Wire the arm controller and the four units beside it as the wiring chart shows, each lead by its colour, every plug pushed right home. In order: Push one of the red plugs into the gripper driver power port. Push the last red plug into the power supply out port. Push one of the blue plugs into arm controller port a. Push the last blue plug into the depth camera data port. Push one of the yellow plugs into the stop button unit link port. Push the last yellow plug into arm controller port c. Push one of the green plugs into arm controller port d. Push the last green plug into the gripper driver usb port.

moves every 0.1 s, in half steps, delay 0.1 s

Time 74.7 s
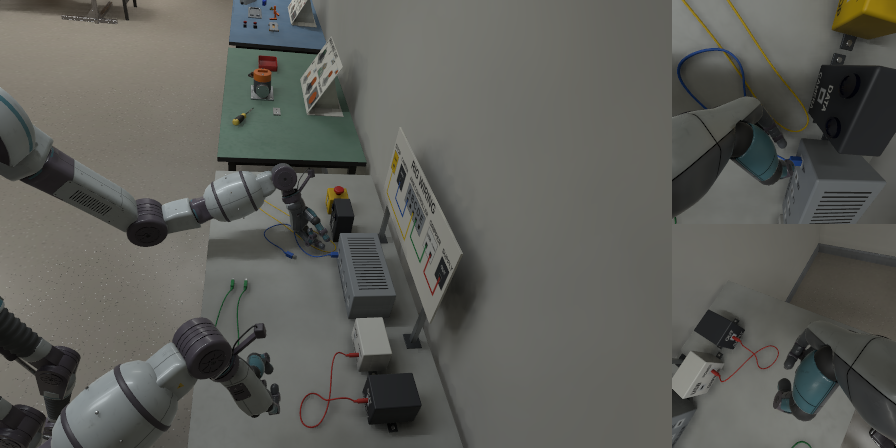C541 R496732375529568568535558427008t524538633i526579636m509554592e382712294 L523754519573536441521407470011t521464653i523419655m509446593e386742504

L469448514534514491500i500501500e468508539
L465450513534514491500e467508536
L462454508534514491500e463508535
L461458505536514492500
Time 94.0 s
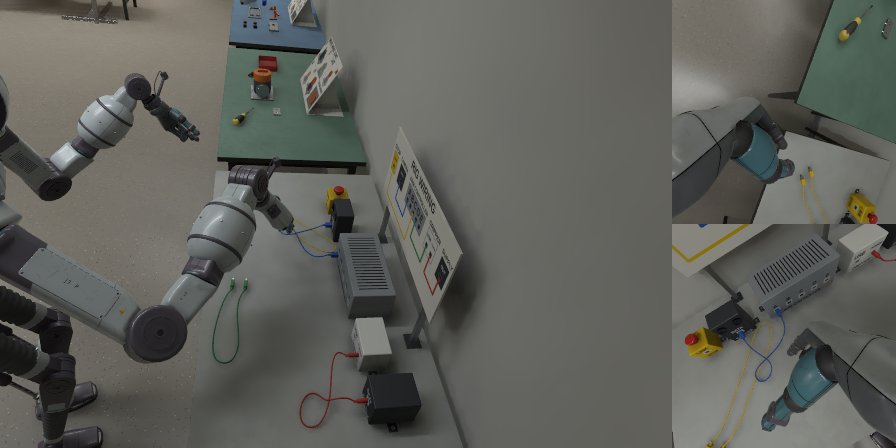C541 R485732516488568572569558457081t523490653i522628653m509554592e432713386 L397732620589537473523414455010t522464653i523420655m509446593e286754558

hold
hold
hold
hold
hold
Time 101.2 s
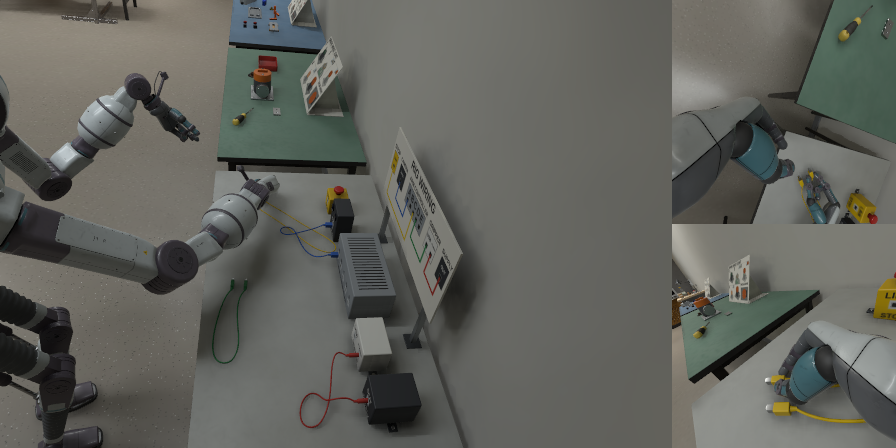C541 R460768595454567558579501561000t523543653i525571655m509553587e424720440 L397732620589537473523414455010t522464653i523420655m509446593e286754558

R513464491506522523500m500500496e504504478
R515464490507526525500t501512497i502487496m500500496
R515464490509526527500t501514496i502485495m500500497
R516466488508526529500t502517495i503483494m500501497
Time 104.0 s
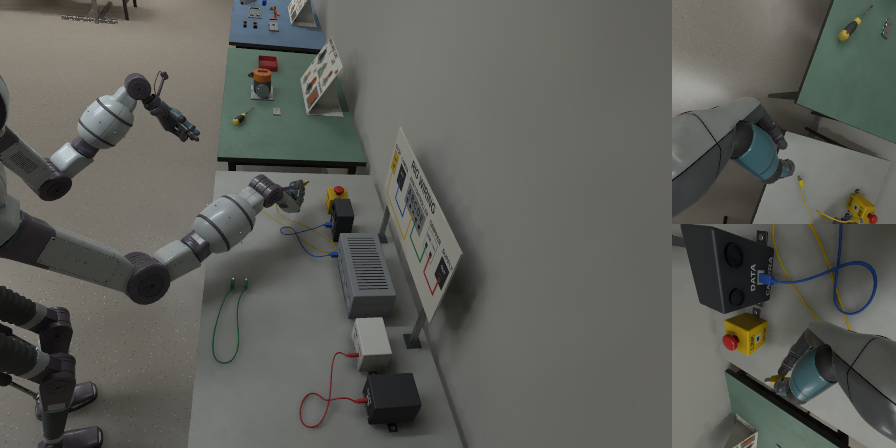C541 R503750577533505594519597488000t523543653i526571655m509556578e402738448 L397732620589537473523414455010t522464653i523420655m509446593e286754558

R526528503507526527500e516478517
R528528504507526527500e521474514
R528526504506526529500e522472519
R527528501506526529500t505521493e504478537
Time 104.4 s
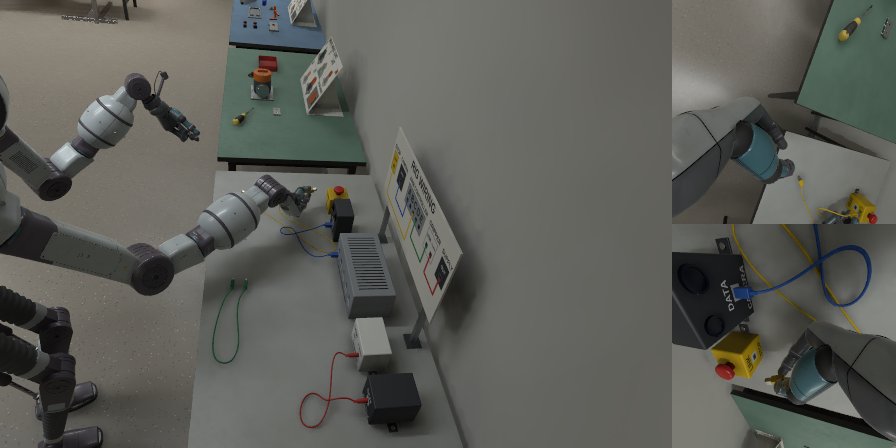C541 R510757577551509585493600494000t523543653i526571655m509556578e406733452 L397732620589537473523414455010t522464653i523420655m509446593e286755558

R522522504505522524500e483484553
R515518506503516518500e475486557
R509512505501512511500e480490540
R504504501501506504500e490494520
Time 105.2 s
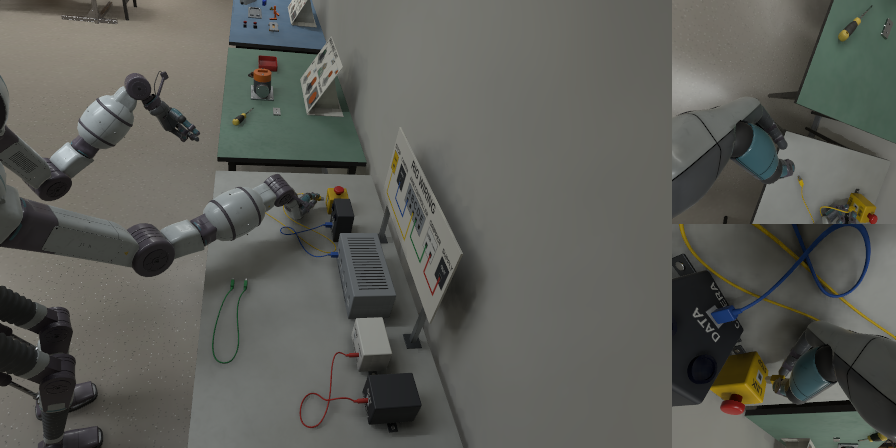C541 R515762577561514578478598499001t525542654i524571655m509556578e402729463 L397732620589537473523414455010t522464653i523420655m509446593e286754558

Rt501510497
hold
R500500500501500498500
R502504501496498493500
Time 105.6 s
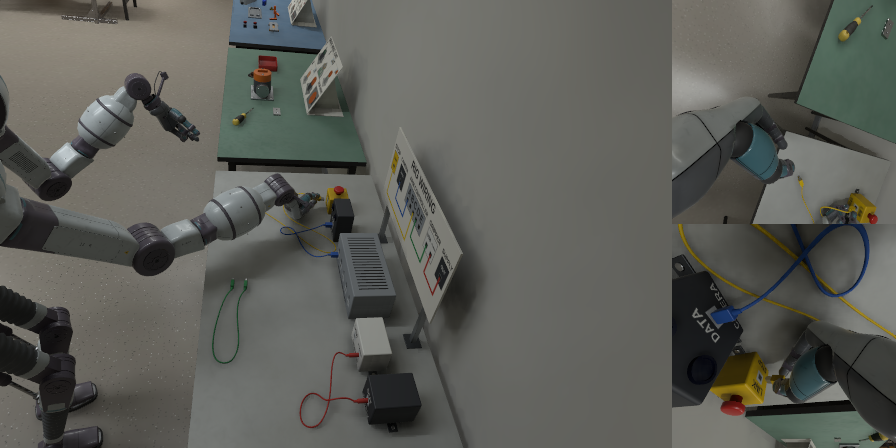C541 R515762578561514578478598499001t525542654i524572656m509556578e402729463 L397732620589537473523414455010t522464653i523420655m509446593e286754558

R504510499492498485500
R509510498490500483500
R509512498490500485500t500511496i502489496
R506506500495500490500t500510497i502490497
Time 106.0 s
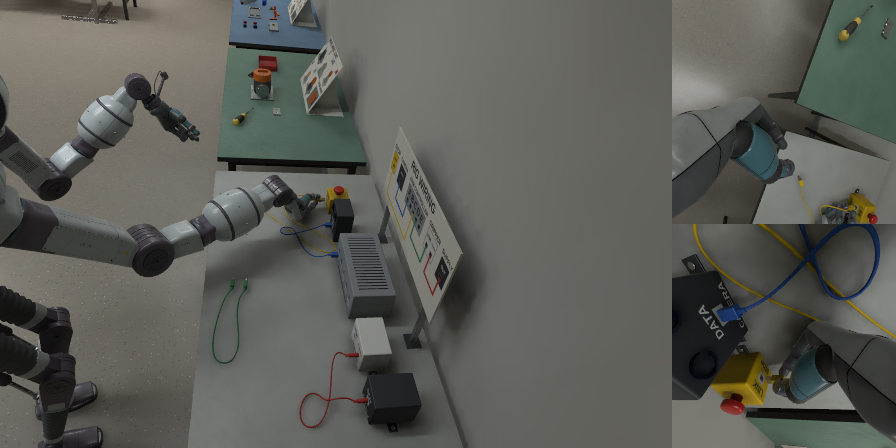C541 R516764577562513578488599493001t525542654i524571656m509556578e402729463 L397732620589537473523414455010t522464653i523420655m509446593e286754558

R502502501
hold
Rt500510497
hold
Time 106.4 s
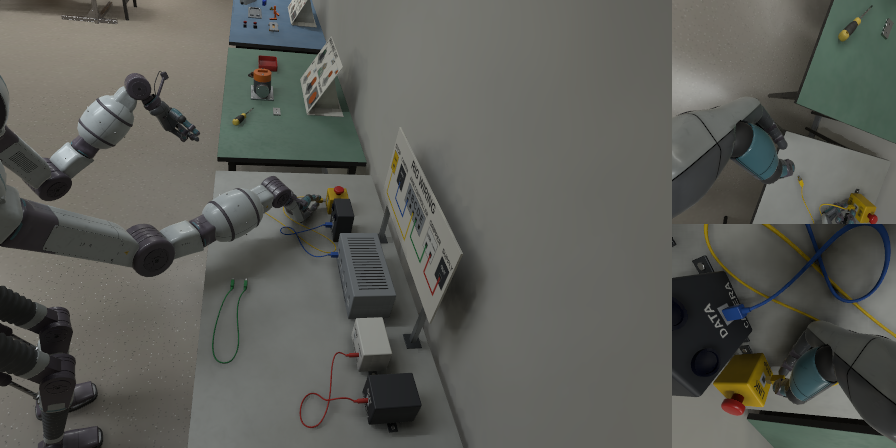C541 R517764577562512577491599492001t525542653i525571655m509556578e402729463 L397732620589537473523414455010t522464653i523420655m509446593e286754558

hold
R502498501497500503500
R504496499496500505500
R506496500t500511497i502488496
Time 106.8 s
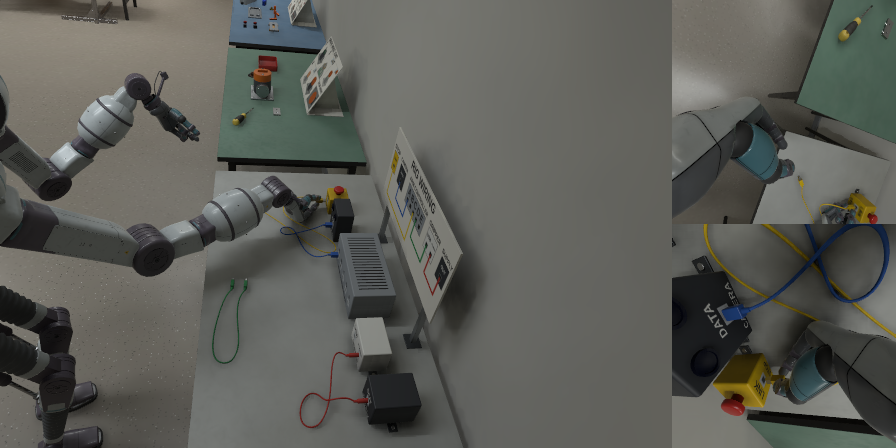C541 R517763577562514577489599491001t525542653i525571656m509556578e403728464 L397732620589537473523414455010t522464653i523420655m509446593e286754558

R506504500t499510497i501489496e513492498
R508502502
R508498500t500510497i501490497
R504498501
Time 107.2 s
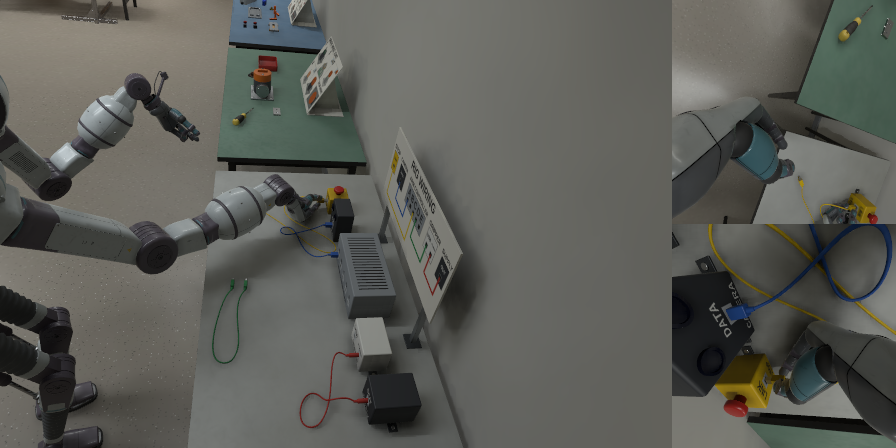C541 R519764578562515577489599490001t524542653i524571655m509556578e405726464 L397732620589537473523414455010t522464653i523420655m509446593e286754558

R502500501
hold
hold
R504500501t500511497i502488496
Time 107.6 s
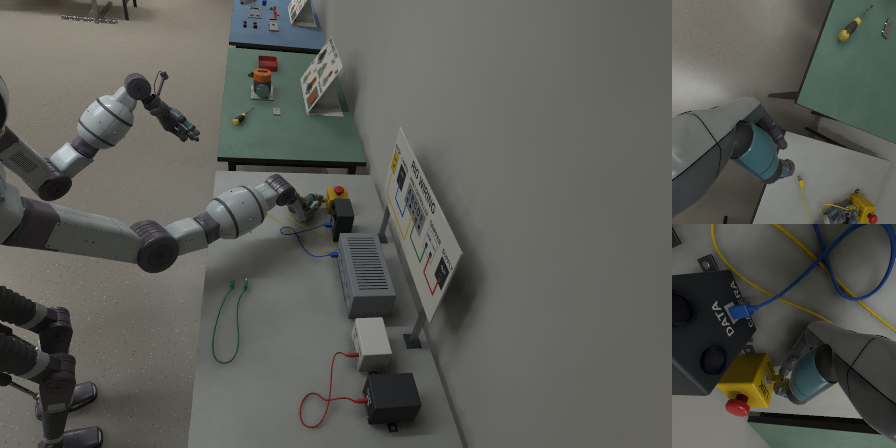C541 R519764578562515577489599490001t524542653i524571655m509556578e405726464 L397732620589537473523414455010t522464653i523420655m509446593e286754558

R508500502t500512497i502487496
R510500503t500514496i502486495
R510500503t501517495i503483494e513490498
R512500503502500501500t502519494i504480493e516490496
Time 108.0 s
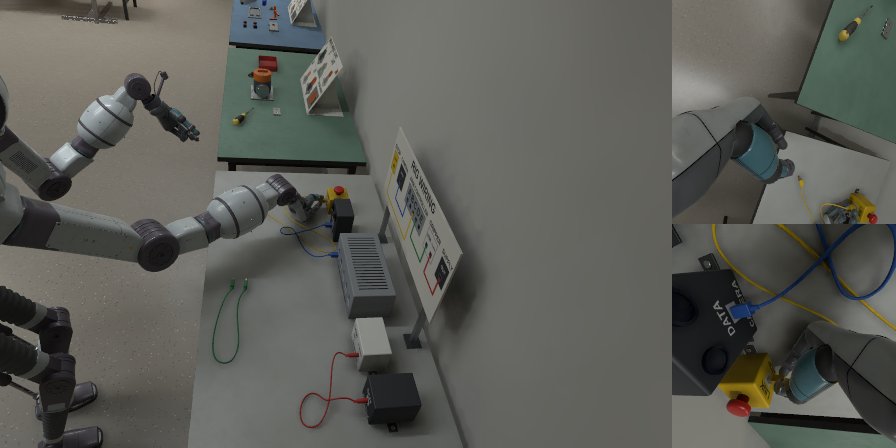C541 R520764578562515577489599490000t524543653i524571655m509556578e406725464 L397732620589537473523414455010t522464653i523420655m509446593e286754558

R513500504t502521493i504477491e513488498
R513498504502500499500t502523491i504475489e513488499
R515496504502500499500t503526490i505472488e513486499
R515496504502498501500e514484502
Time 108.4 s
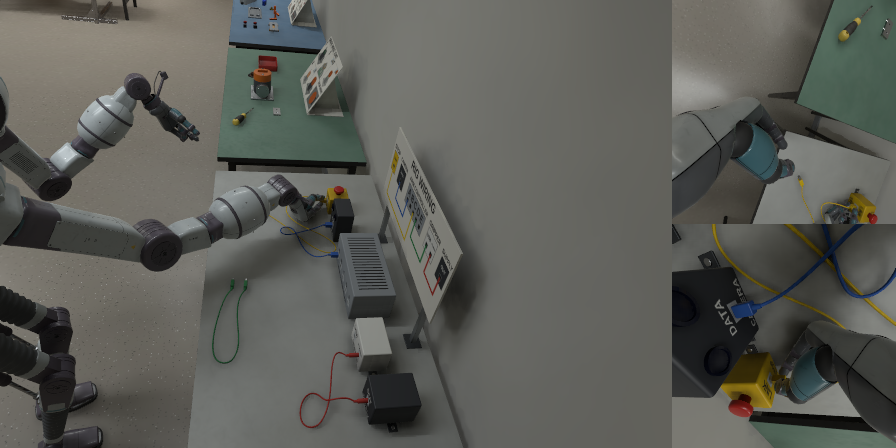C541 R521764578562514577488599492000t523544653i524572655m509556578e408724463 L397732620589537473523414455010t522464653i523420655m509446593e286755558

R517498505502498501500t503524491e513482504
R517498505502500499500e513480504
R515496504e511484505
R510496503496500499500t502525490e501490511
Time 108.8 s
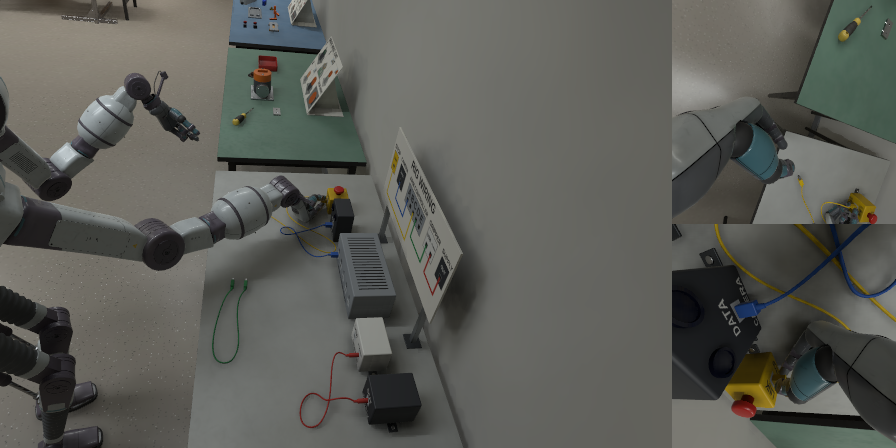C541 R522764578562513578488599493000t522544653i524572655m509556578e410722463 L397732620589537473523414455010t522464653i523420655m509446593e286754558

R502498501492500498500e492500512
R499498502e491502508
R498500501e495502503
R500500500
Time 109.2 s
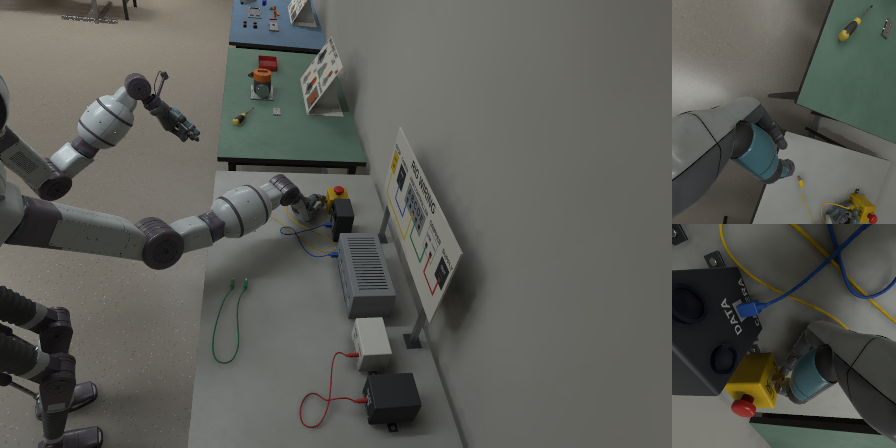C541 R522764578562515577488599490000t523544653i524572655m509556578e408723464 L397732620589537473523414455010t522464653i523420655m509446593e286754558

R504500501
hold
R504500501
hold
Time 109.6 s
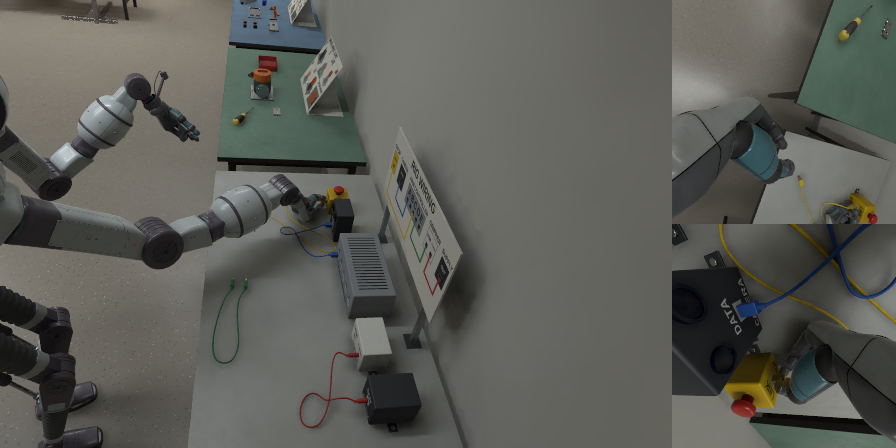C541 R522764578562515577489599490000t523544653i524573656m509556578e408723464 L397732620589537473523414455010t522464653i523420655m509446593e286754558

hold
Rt500513496i502485495
R504498501t501500500i500499500
Rt500499500i500501500
hold
R502500501t500499500i500500499
Rt500499500
Rt500495500i499504500m500500501
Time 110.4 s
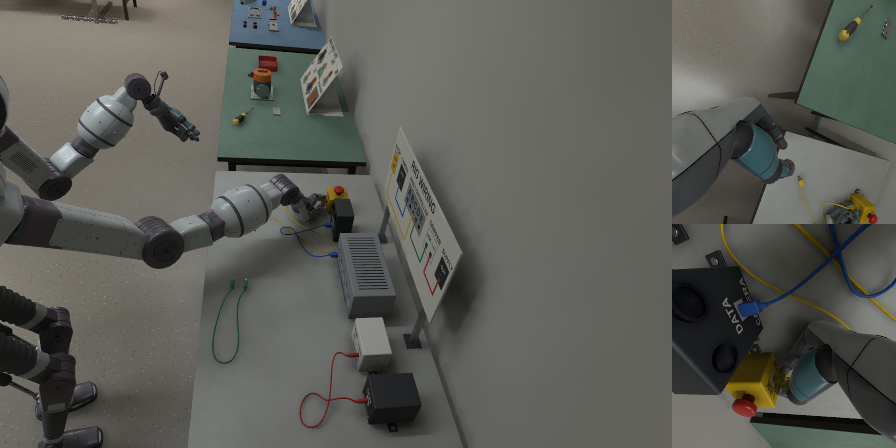C541 R522764578562515577489599490003t523542653i524575655m509556578e408722464 L397732620589537473523414455010t522464653i523420655m509446593e286754558

Rt499492500i499506499m500500502
Rt499495500m500498509
Rt499499500m500499506
Rm500499508
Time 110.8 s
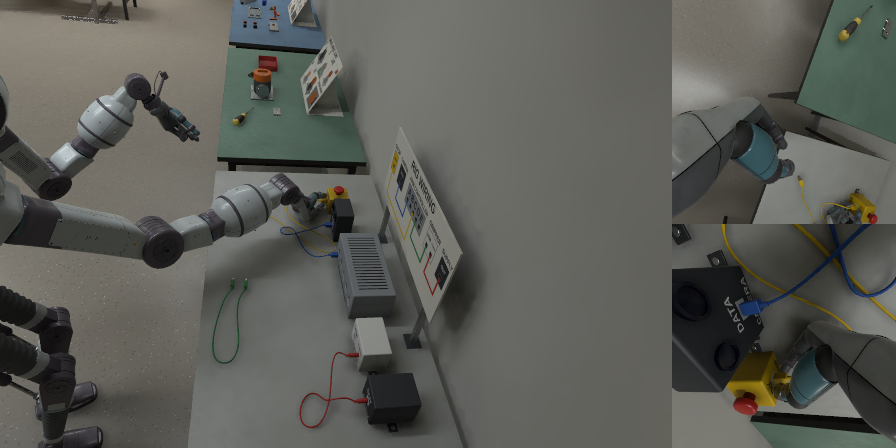C541 R523763578562515577489599490010t522536653i523579654m509554584e409722464 L397732620589537473523414455010t522464653i523420655m509446593e286754558

Rm500500506
Rm500500506
Ri500503501
Ri499504501
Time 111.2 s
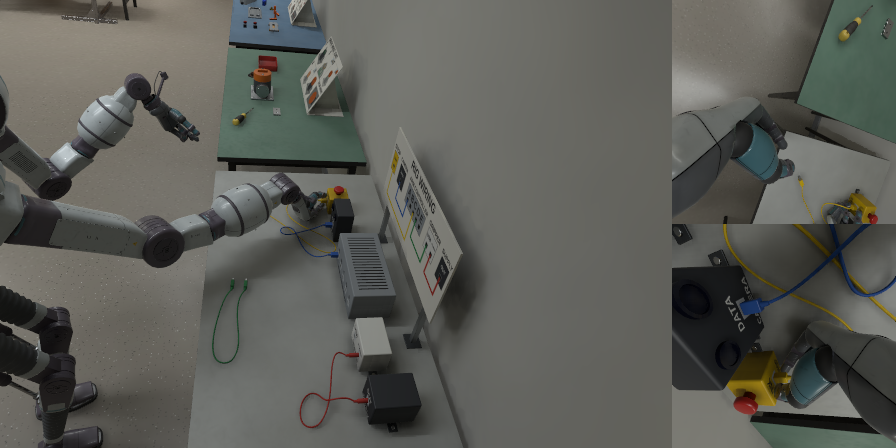C541 R523763578562515577489599489009t521537653i523579655m509554592e409722465 L397732620589537473523414455010t522464653i523420655m509446593e286755558

hold
hold
R494504492494500505500t500499500i500504500m499501501
R488500484488500511500i499504500e494502505
R477492471481500515500e488508507
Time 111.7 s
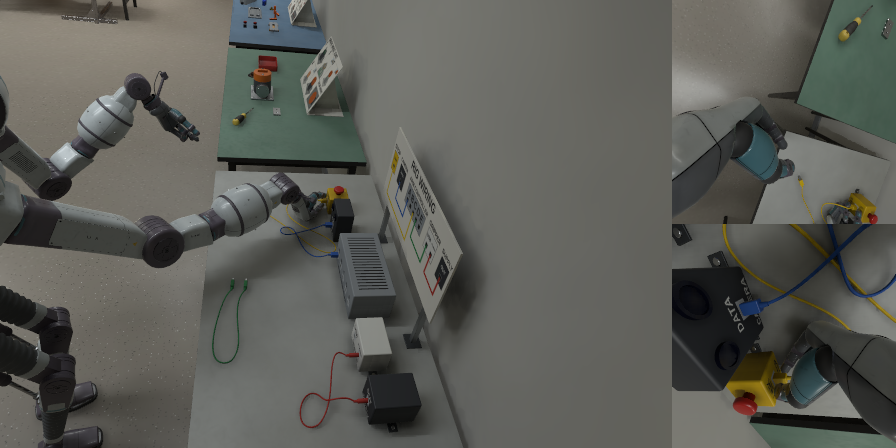C541 R521763577561521576485598485011t521536653i523582655m508555593e408722465 L397732620589537473523414455010t522464653i523420655m509446593e286755558

R469482462479498515500e487512502
R476474468484492504500i500498500e497514482
R487474482490484491500m500499500e512516460
R490474485493478481500e524518438
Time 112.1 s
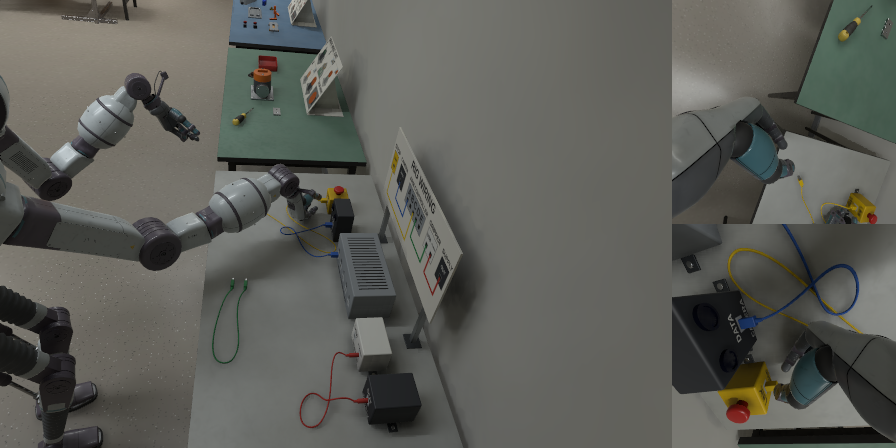C541 R516759570556532577484595473012t521536653i523582655m508555593e408725461 L397732620589537473523414455010t522464653i523420655m509446593e286755558

R486472483494472477500i500499500e522522431
R484466485495470476500e513522439
R479468488495470476500e507522446
R478466490497470474500
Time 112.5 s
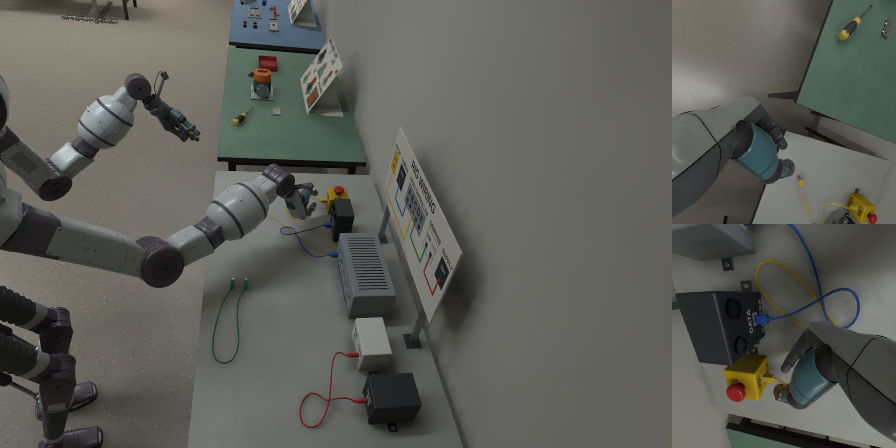C541 R513753568546527584504594467011t521536653i523581655m508554593e411730448 L397732620589537473523414455010t522464653i523420655m509446593e286755558

R478470490496470476500
R476474491495470476500
R474470495495470474500
R472476496495470476500
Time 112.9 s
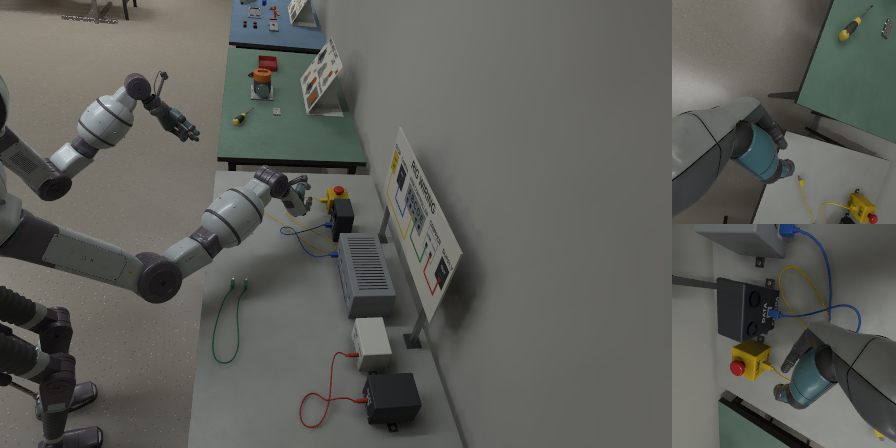C541 R507746566531524592529590467011t521536653i523581655m508554593e412733438 L397732620589537473523414455010t522464653i523420655m509446593e286755558

R469478499495470476500
R468478501496470476500
R466482501496470476500e514498458
R465486505495470476500
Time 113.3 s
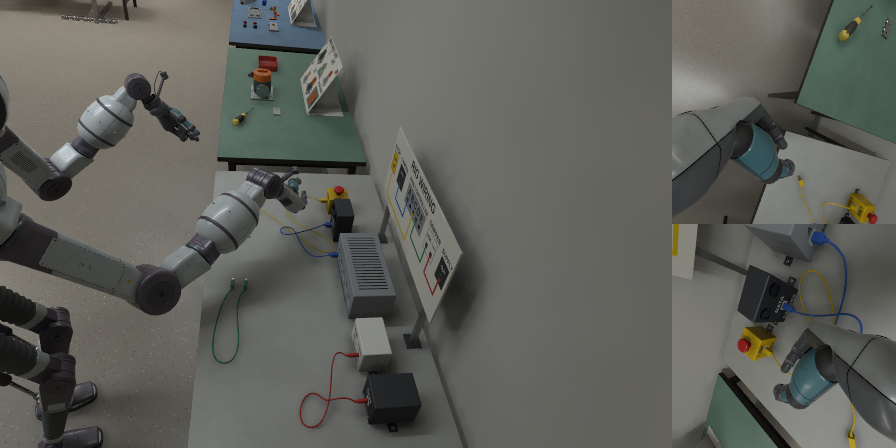C541 R500741566515524596551581472011t521536653i523581655m508554593e414734430 L397732620589537473523414455010t522464653i523420655m509446593e286754558

R465490507495470476500
R462494508495470476500
R464494508495470476500e500506479
R464498510495470476500e501504482
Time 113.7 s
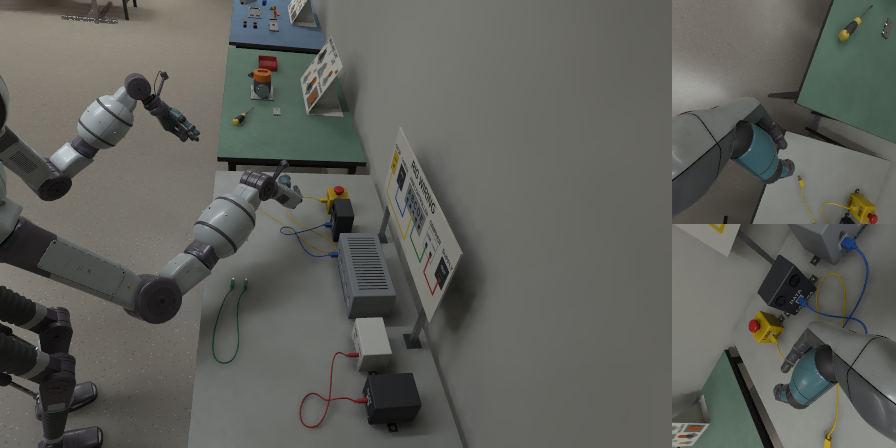C541 R490739568496528596572567484011t521536653i523581655m508554593e416734424 L397732620589537473523414455010t522464653i523420655m509446593e286754558

R464502510496472476500e508496479
R466506511496472476500
R466510511495470476500
R468514511495470476500
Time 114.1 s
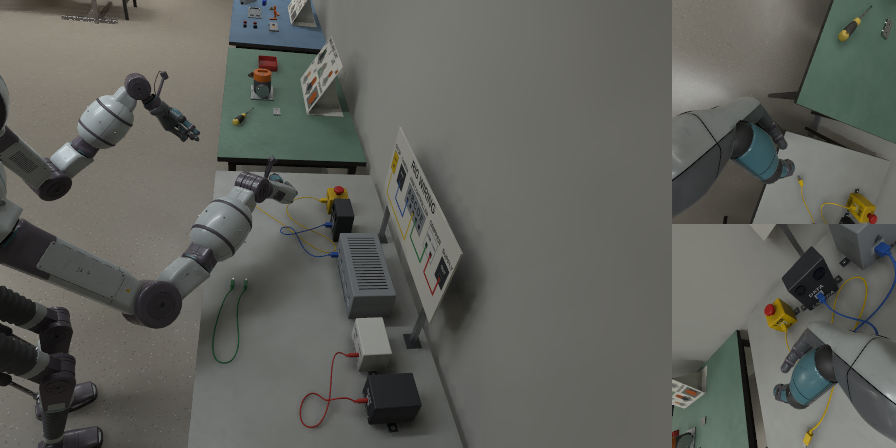C541 R482740570483533593584554496011t521536653i523581655m508554593e418732420 L397732620589537473523414455010t522464653i523420655m509446593e286754558

R469514514495472476500
R469518514494472477500
R469522512494470477500
R470524510495470476500
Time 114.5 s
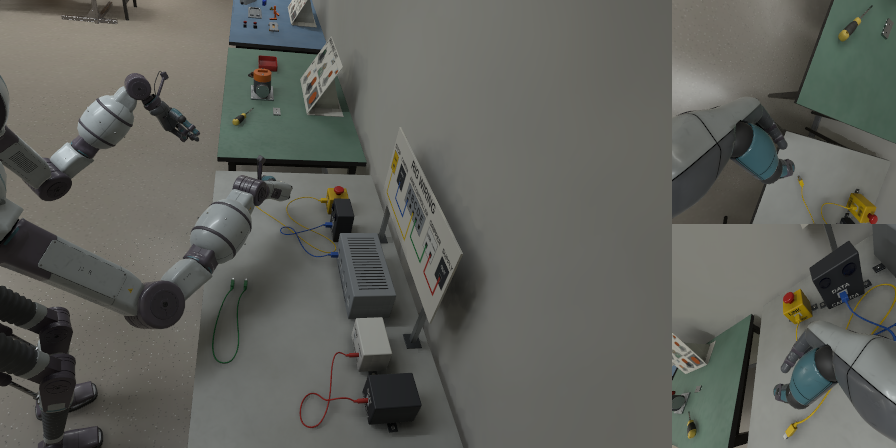C541 R475744573470541586592538513011t521536653i523581655m508554593e421729418 L397732620589537473523414455010t522464653i523420655m509446593e286754558

R472524511496470476500
R474526511496472476500e523476494
R476530510495472476500e524474496
R479530508495472476500
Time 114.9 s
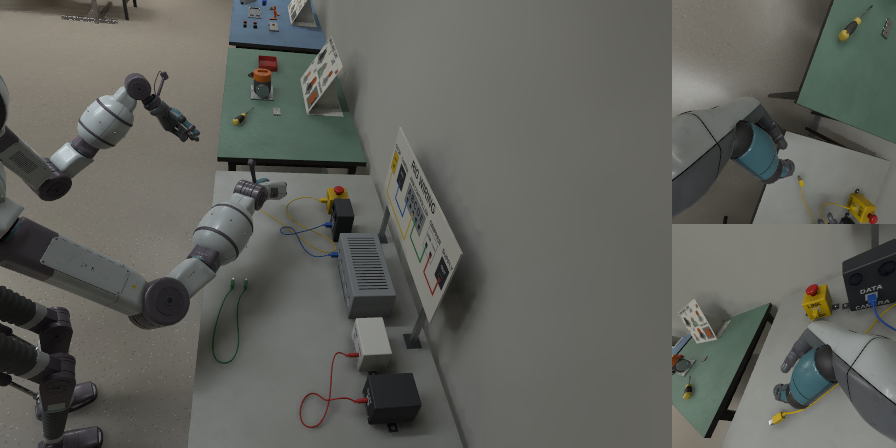C541 R468750575461551577592521532011t521536653i523581655m508554593e425725417 L397732620589537473523414455010t522464653i523420655m509446593e286754558

R479532508495470476500
R481532507495470476500
R484532506494472477500
R488530505495476482500
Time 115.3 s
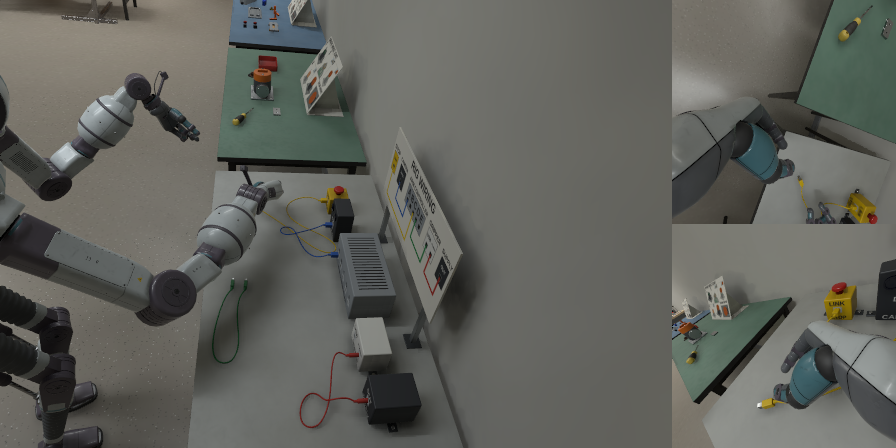C541 R464758576456562565585506551011t521536653i523581655m508554593e429720419 L397732620589537473523414455010t522464653i523420655m509446593e286755558

R491524504496482484500
R493514502497488489500
R496506501
hold
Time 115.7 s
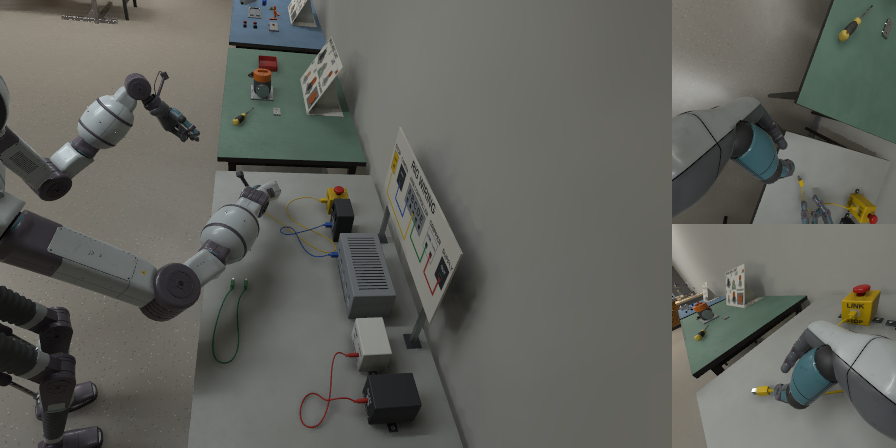C541 R462762577455568558579500561011t521536653i523581655m508554593e430718420 L397732620589537473523414455010t522464653i523420655m509446593e286755558

R500500500
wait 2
R482508513
R463514527
R460522532
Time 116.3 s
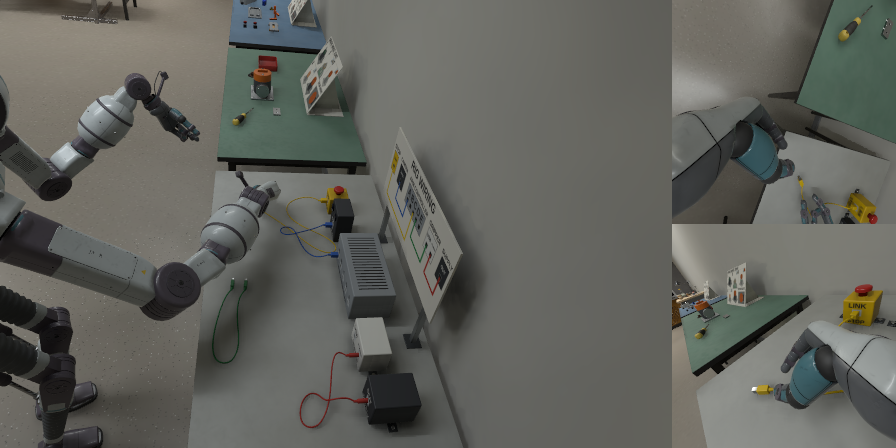C541 R458764579455568558579500561011t521536653i523581655m508554593e428720422 L397732620589537473523414455010t522464653i523420655m509446593e286755558

R469524527
R480524519
R491520510
R495516503
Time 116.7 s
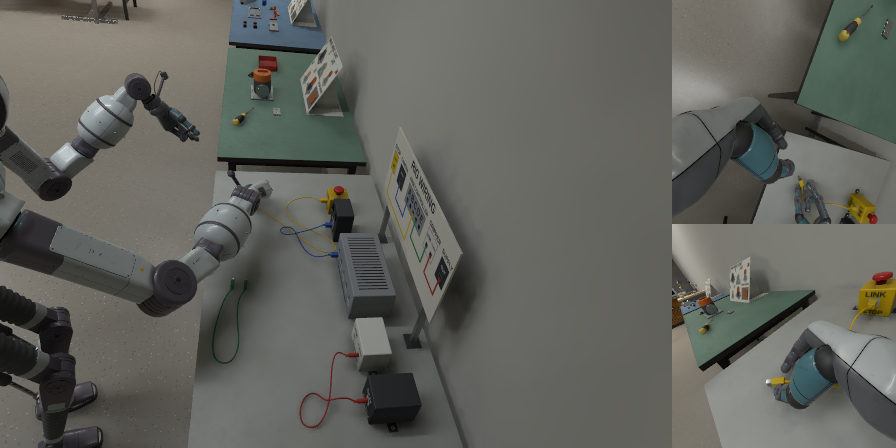C541 R453769584455568558579500561011t521536653i523581655m508554593e425723426 L397732620589537473523414455010t522464653i523420655m509446593e286755558

R498512499e499498502
R500508500e502496501
hold
hold
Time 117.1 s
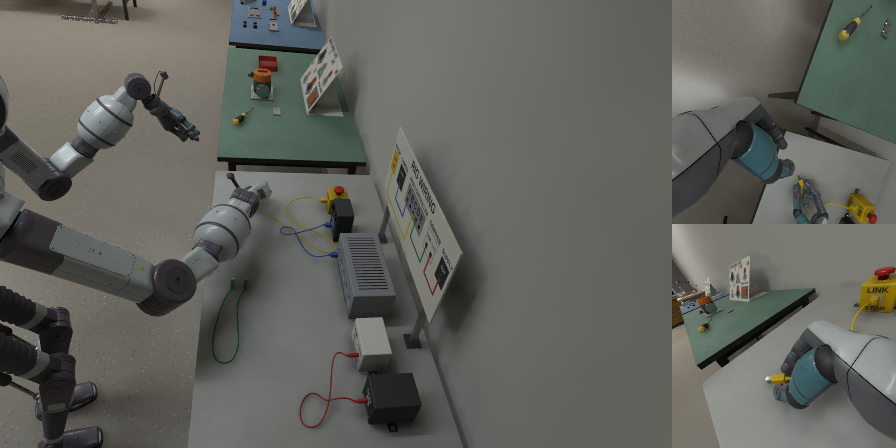C541 R453770584455568558579500561011t523536653i523581655m508554593e425723426 L397732620589537473523414455010t522464653i523420655m509446593e286754558

Rt498499501
hold
R498506499t497499501
R498510501t497498500
hold
R498510501
Rt496497500
Rt495497500
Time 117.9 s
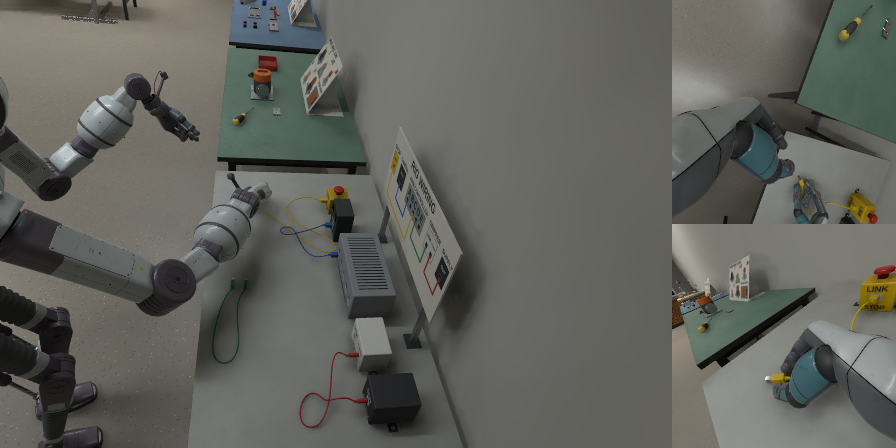C541 R453770584455568558579500561010t523537653i523581655m508554593e425723426 L397732620589537473523414455010t522464653i523420655m509446593e286754558

Rt496500500i500498500
R497506503t498503500i501495500
R496504505i501494500
R498502506t498504500i501494500
R499502504t498503500i500494500
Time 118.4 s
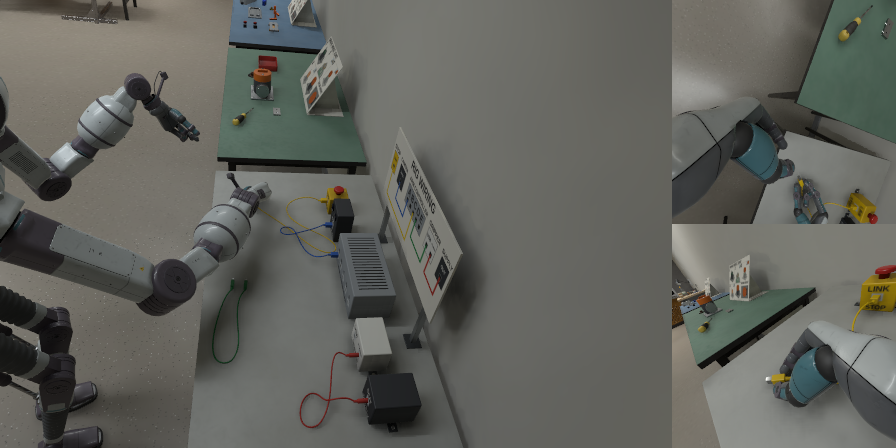C541 R453770584455568558579500561005t523539653i524575655m508554593e425723427 L397732620589537473523414455010t522464653i523420655m509446593e286754558

Rt498504500i500494500
Rt498500500i500498500
Rt499507498i501492497m500500498
Rt500515495i503485494m501499496
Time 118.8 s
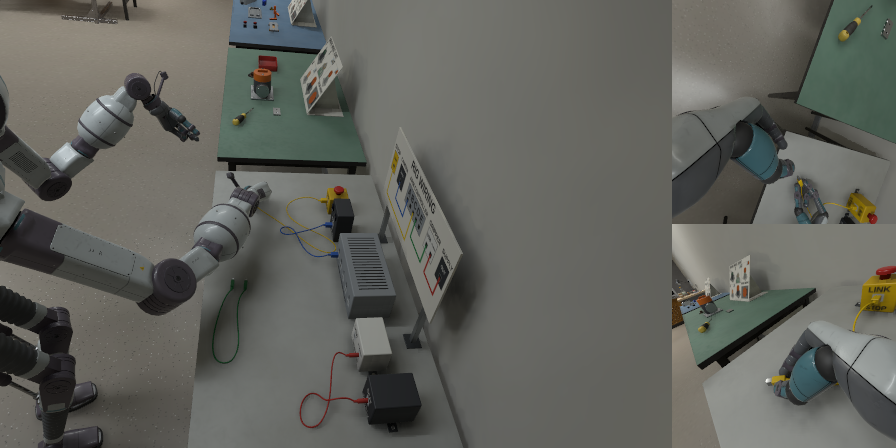C541 R453770584455568558579500561001t523540653i524570655m508554592e425723427 L397732620589537473523414455010t522464653i523420655m509446593e286754558

Rt501521493i504480492
R501500498m500500496
R504488493t501521493m500500496
R510470486499502502500t500518495i501483494m500500496
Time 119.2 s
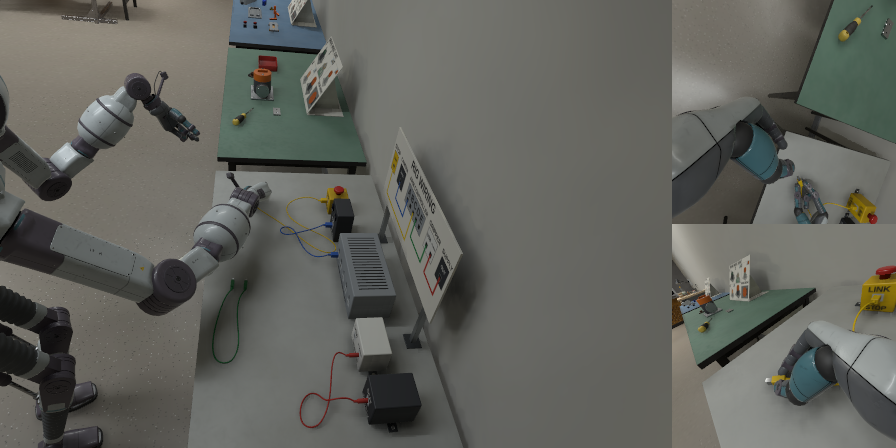C541 R453769584455568558579500561000t523542653i526570655m509554587e425723426 L397732620589537473523414455010t522464653i523420655m509446593e286754558

R518452474502508509500t500511497i500489497m500500496
R523440463506514516500t500508497i501491497m500500496
R525440455506520523500t501510497i502490496m500500496
R526442453507524527500t501512496i502488495m500500497e500508448
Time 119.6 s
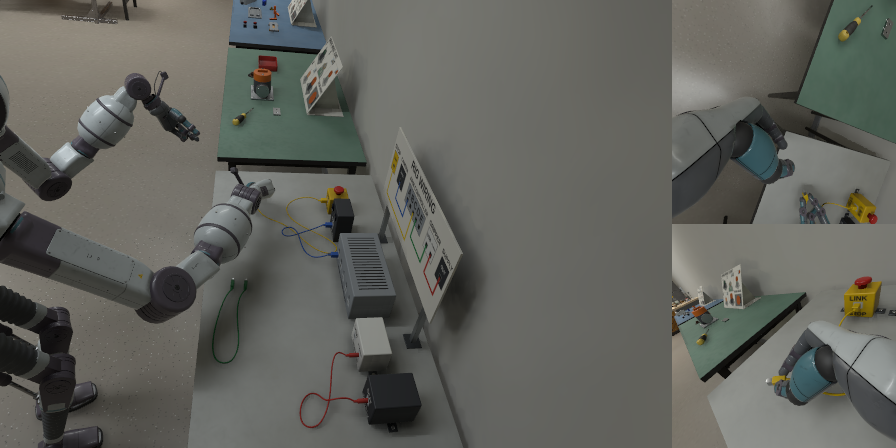C541 R458756576455560566586509551001t522541653i525570655m509554582e426723418 L397732620589537473523414455010t522464653i523420655m509446593e286754558

R527446449509524527500t501515496i502486495m500501497e497510445
R529452444509524527500t502517495i503485495e493512446
R529454442508526529500t502519494i503483494m500502498e488514447
R528458439508526529500t502520493i503480492e488514447
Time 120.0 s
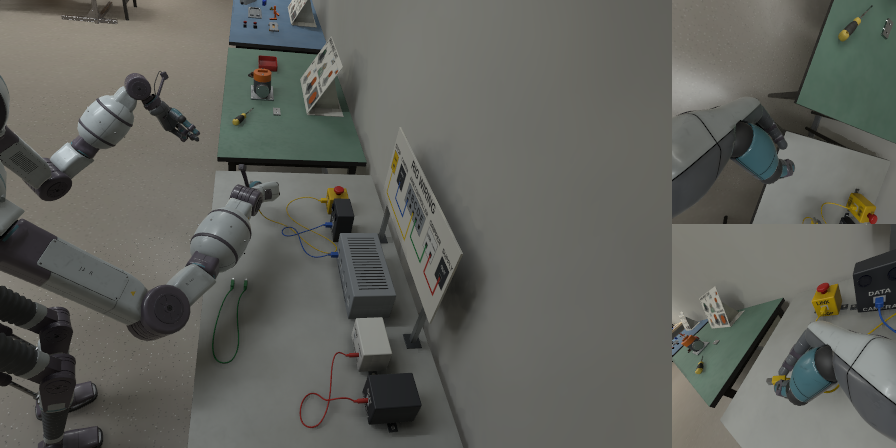C541 R464746566457548577590523536000t522542653i525571655m509555579e425726406 L397732620589537473523414455010t522464653i523420655m509446593e286754558

R528462437509524527500
R531466436509524527500
R531470434508526529500
R531474434508526529500
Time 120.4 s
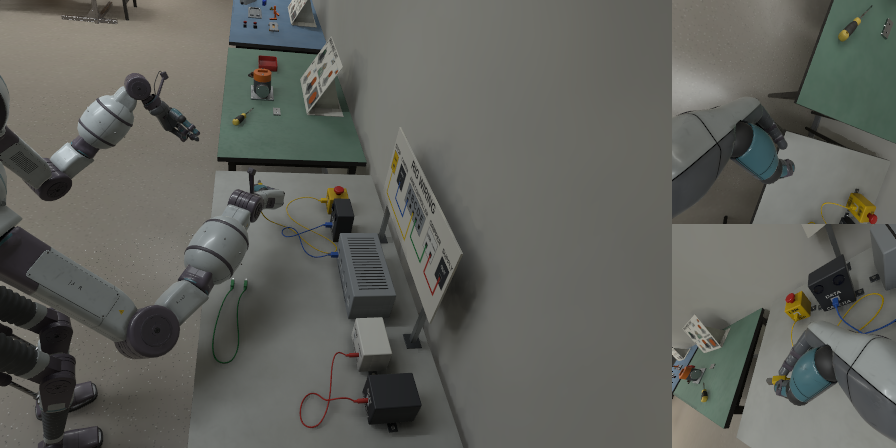C541 R471737552464534587589540521001t522542653i524570655m509556578e421729395 L397732620589537473523414455010t522464653i523420655m509446593e286755558

R532478432507524527500e485506452
R532480432507524527500e485504452
R533482430509526527500e482506453
R533490430508526529500
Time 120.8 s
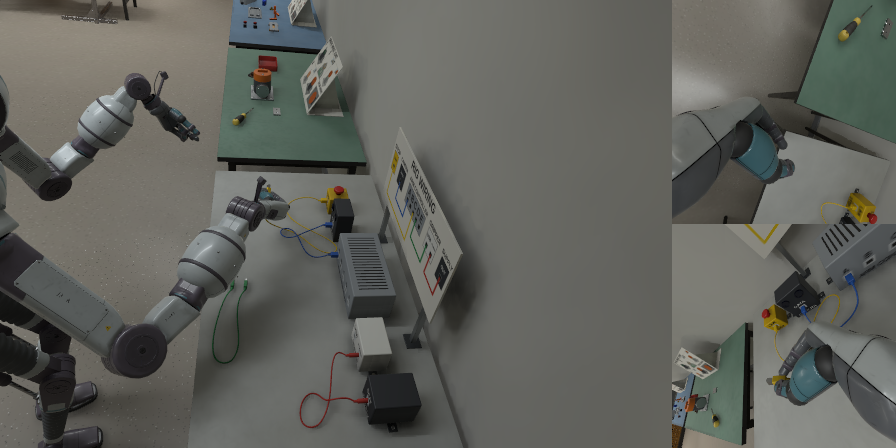C541 R478732537476522595581558507001t522542653i524570655m509556578e417731384 L397732620589537473523414455010t522464653i523420655m509446593e286754558

R534490431509524527500
R534494431507524527500
R536498431506526529500t503517495i503483494
R536500431508526529500t503519494i503481493e483504464
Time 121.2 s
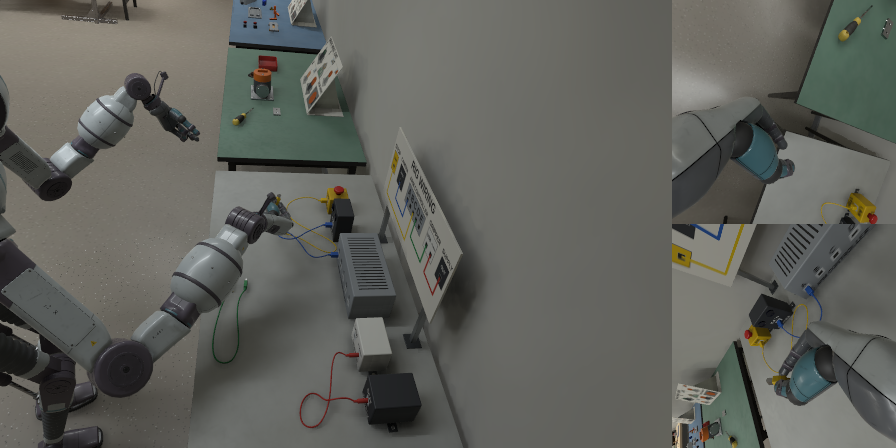C541 R487730522492513599568574496001t522542653i524570655m509556578e413733376 L397732620589537473523414455010t522464653i523420655m509446593e286754558

R536504433509524527500t503520493e483502464
R538510434507524527500t502517495i503483494e482502470
R540512434509526527500t502515496i502485495e482504476
R541516437509526527500t502513496i502487495e483506479
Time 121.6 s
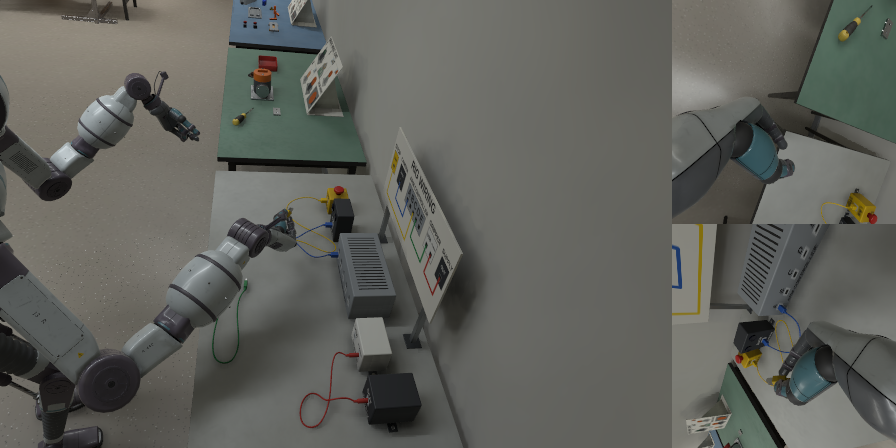C541 R495731507509507599549586490001t523542653i524571655m509556578e409733369 L397732620589537473523414455010t522464653i523420655m509446593e286754558

R540522439506526529500t502515495i502485494e486506483
R542524441506526529500t503517495i503483494e487504488
R545528444507526527500t502519493i503481493e488506492
R546534449509526527500t503520493i504480492e490508499
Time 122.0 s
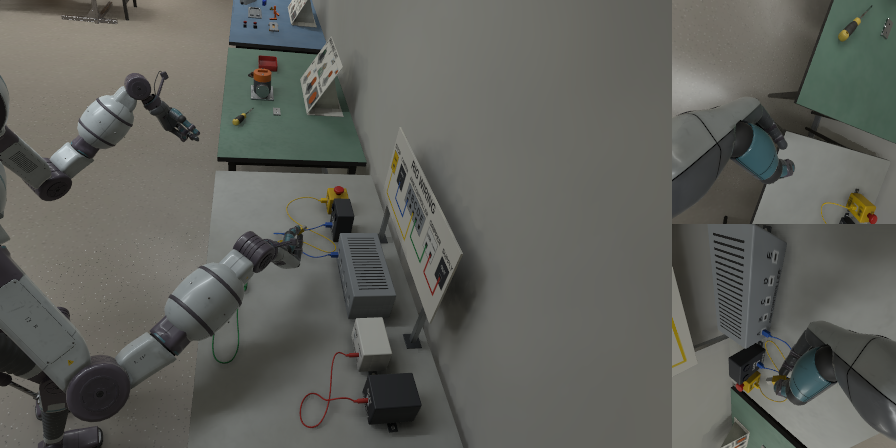C541 R506736494527505596528595488001t523542653i524571655m509556578e406734366 L397732620589537473523414455010t522464653i523420655m509446593e286754558

R544540454508526529500
R545542459507526527500
R547550466507526527500
R545554473506526529500
